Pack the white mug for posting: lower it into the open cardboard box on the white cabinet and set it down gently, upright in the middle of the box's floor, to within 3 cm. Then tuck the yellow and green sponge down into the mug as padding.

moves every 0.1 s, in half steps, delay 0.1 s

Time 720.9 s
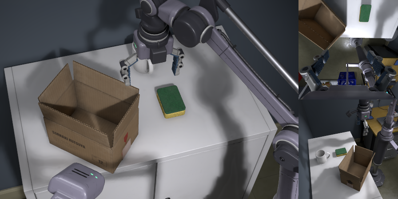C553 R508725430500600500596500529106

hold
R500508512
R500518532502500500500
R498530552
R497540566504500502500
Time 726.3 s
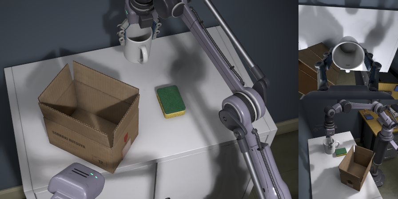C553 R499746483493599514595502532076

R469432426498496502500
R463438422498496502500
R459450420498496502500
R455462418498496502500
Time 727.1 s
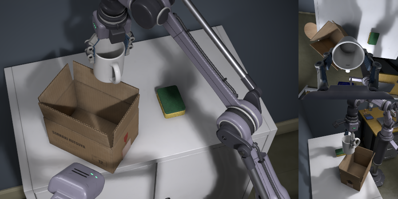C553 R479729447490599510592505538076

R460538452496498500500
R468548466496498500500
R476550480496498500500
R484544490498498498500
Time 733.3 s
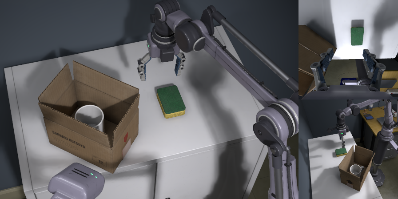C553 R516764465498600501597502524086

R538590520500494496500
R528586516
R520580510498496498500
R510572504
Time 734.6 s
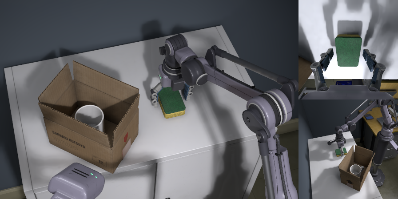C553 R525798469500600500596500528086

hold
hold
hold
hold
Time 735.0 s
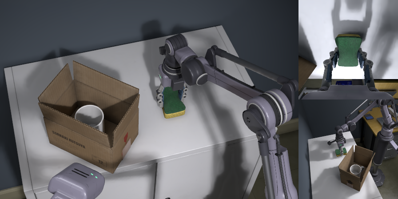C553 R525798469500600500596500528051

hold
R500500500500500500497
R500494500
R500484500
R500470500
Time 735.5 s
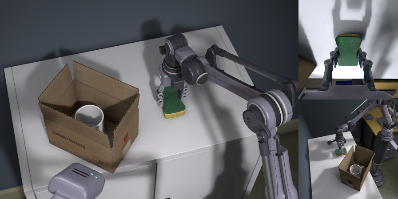C553 R525797469500600500596500528049

R498454500
R492436500500502500500
R484420498500506500500
R478408496500506500500
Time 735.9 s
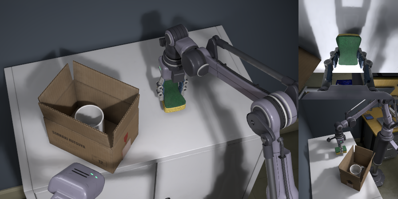C553 R524785469500600500596500527049

R472402494500506500500
R468400490500508500500
R462402486498510500500
R456406482498510502500
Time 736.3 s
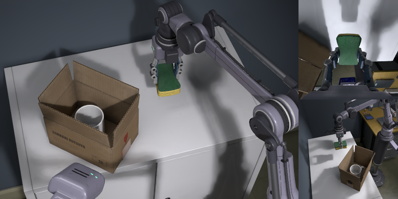C553 R517763467500600499598500522049

R450410476500512502500
R442418468500512500500
R432430459500512500500
R424446449500512500500
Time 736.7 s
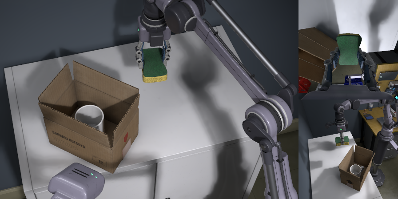C553 R506744461500600498599500513049

R420464443500512500500
R416480439500512500500
R418494439500510500500
R422510441500510500500
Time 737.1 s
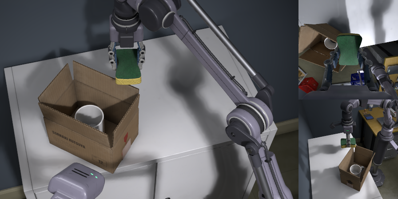C553 R488737448501600498600500504049

R428524447500510502500
R438536458500508502500
R452546470500506502500
R470552486500506502500
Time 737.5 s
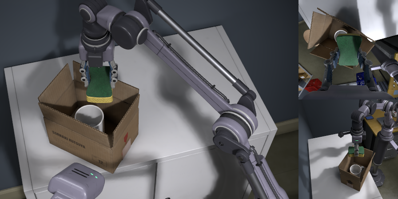C553 R474743437500600499600500497049

R482544496
R492522500
hold
hold
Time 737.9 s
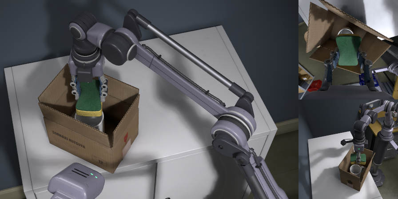C553 R470750436499600499600501495049

hold
R498514504
R494532508
R492546508
R490556508
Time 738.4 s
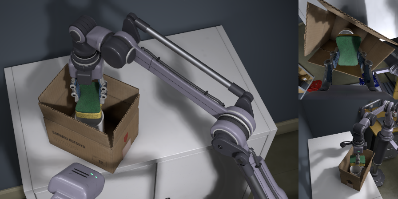C553 R469756437499600499600501495049

R490560510502498498500
R494560510
R496548506502498500500
R498534502
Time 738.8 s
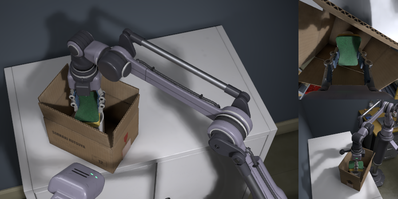C553 R467769439500600500600500496049

R500522500
R500514500500500500527
hold
R500502500
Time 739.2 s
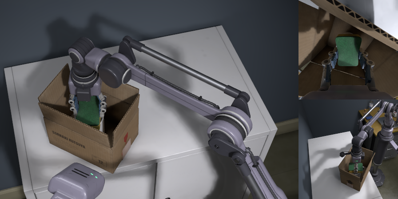C553 R467772439500600500600500497064

hold
R500498500
R500488500
R500476500
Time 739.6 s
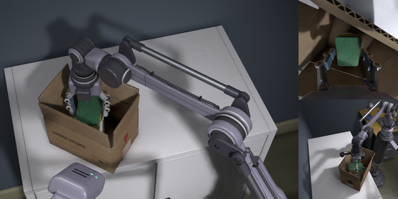C553 R467772439500600500600500497076

R500468498
R500470498500496500500
R500482498500478500500
R500494500500454500460
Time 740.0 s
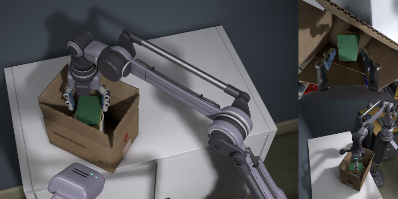C553 R467766439500600500600500500076

R500500500500428500460
R500500500500408500460
R500500500500400500460
R500500500500400500469
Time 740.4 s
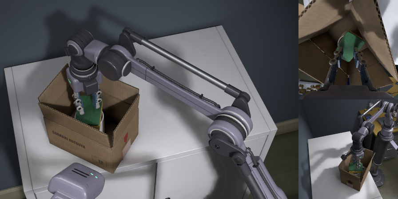C553 R467766439500600500583500555027

R500500500500400500500
R500500500500404500500
R500500500500420498500
R500500500500440498500
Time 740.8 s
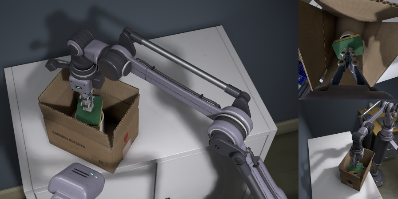C553 R467766439500600500519500598000

R500500500500466500500
hold
hold
R500512500
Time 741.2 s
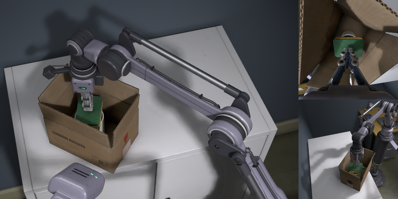C553 R467766439500600500504500600000

R500522500
R500530500
R500538500
R500544500
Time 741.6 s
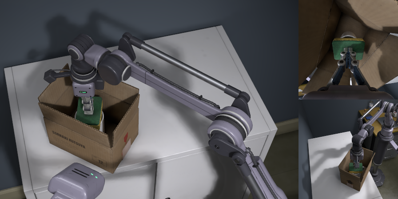C553 R467771439500600500504500600000

R500546500
R500550500
R498552500
R498554500
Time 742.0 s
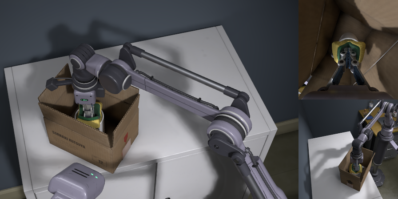C553 R467778439500600500504500600000

R500558500
R500562500
R500554500
R500542500
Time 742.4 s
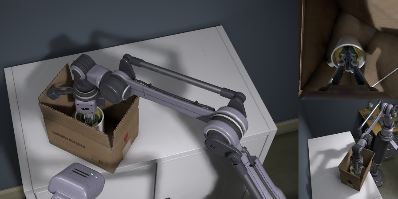C553 R467789439500600500504500600000

R500536500
R500528500
R500520500
hold
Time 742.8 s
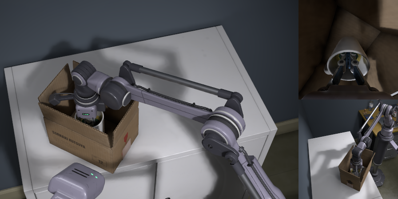C553 R467793439500600500504500600000

hold
hold
R500502500
R500492500
R502482500
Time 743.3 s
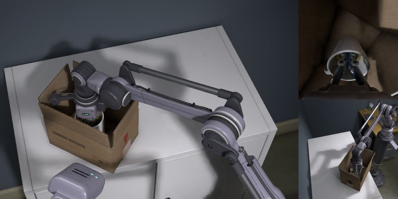C553 R467792439500600500504500600000

R502474500
R500468500
R500462500
R500458498
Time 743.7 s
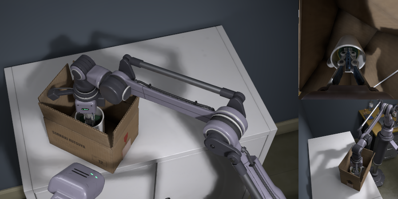C553 R467786439500600500504500600000

R500456500
R500452500
R500448500
R504442498
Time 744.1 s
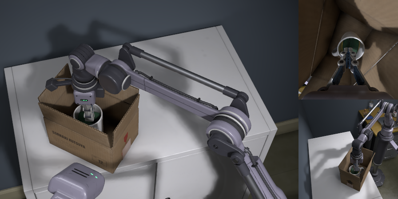C553 R467776439500600500504500600000

R508438494
R512434492
R514432490
R514434488
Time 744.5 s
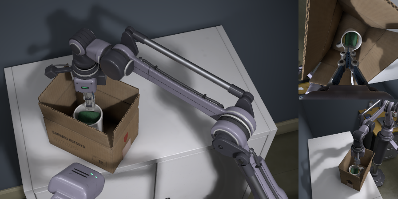C553 R469762438500600500504500600000

R516436488500500500540
R516440488500500500540
R514446490500500500540
R512456492500500500540
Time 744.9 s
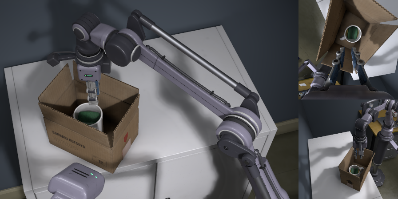C553 R473746435500600500504500600041

R510468492500500500540
R506482496500500500540
R500494498500500500530
hold
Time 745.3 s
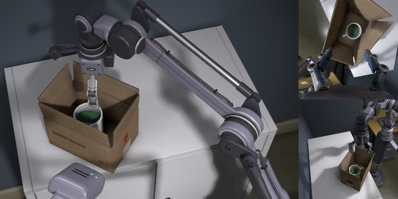C553 R475742434500600500504500600102

R500502500
hold
hold
hold
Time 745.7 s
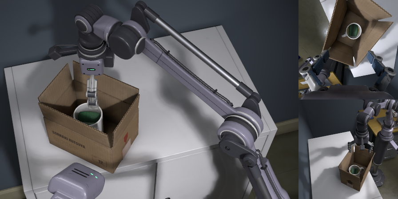C553 R475742434500600500504500600106

hold
hold
hold
hold
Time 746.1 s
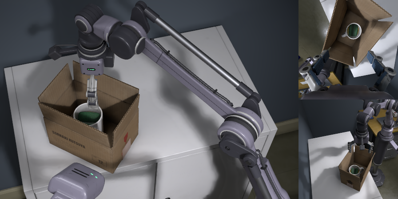C553 R475742434500600500504500600106

hold
hold
hold
hold
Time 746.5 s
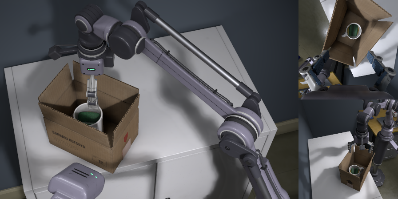C553 R475742434500600500504500600106

done
